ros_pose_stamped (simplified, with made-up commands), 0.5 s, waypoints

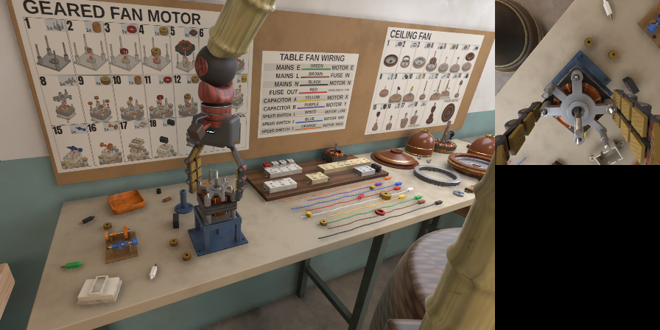R 393 434 140, 0 0 -100, 34 94 0, 100. Camera -174 368 459, 91 -1 -41, 1 -100 4
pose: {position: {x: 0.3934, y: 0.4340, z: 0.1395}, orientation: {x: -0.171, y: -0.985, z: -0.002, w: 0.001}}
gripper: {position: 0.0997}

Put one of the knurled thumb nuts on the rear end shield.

pose: {position: {x: 0.3934, y: 0.4338, z: 0.1395}, orientation: {x: -0.171, y: -0.985, z: -0.001, w: 0.001}}
gripper: {position: 0.1150}
